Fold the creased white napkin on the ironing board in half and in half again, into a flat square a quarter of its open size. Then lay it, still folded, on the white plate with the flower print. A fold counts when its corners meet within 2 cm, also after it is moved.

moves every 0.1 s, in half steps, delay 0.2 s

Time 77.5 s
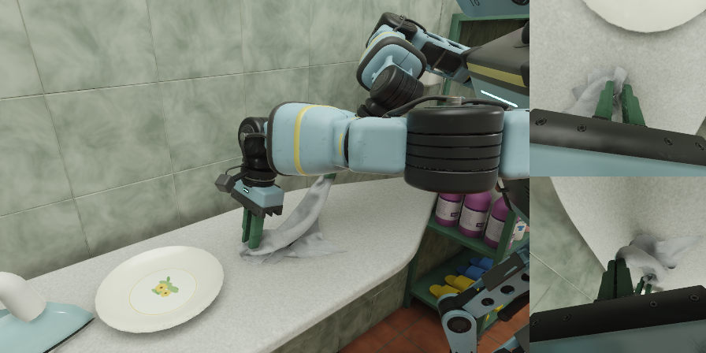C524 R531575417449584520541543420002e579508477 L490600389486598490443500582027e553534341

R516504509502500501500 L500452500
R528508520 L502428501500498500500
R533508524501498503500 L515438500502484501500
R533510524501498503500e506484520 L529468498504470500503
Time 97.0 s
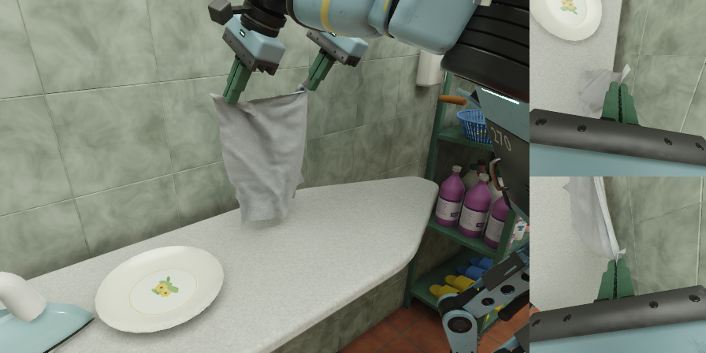C524 R521531434454585523442451565002e589488486 L481531403455586523454456577002e559507340

R478504529512494503500 L469504539512494508500
hold
hold
hold
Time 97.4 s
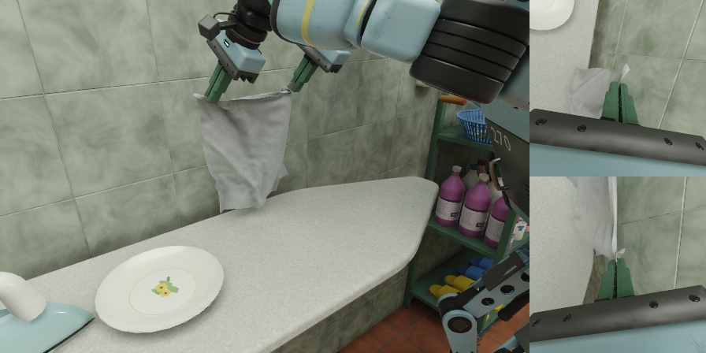C524 R515532442451582530440444557002e588489487 L473532413448581528452446569002e556509347

hold
hold
L500500500
hold
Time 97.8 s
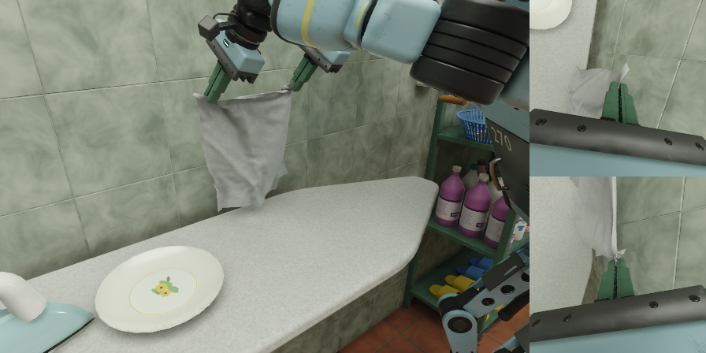C524 R515532442451582530440443557002e588489487 L473532413448581528453446569002e556509347

hold
hold
hold
hold
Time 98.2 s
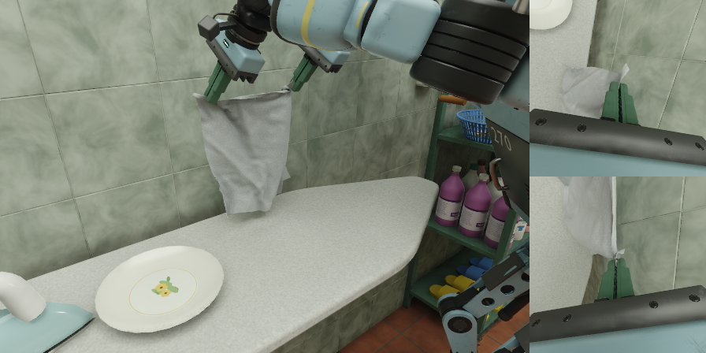C524 R515532442451582530440443557002e588489487 L473532413448581528453446569002e556509347

hold
hold
hold
L500500500500498500500
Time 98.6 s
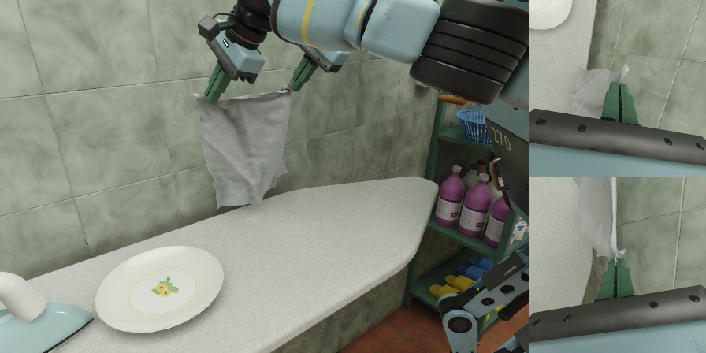C524 R515532442451582530440443557002e588489487 L473532413448581528453446569002e556509347

hold
hold
hold
hold
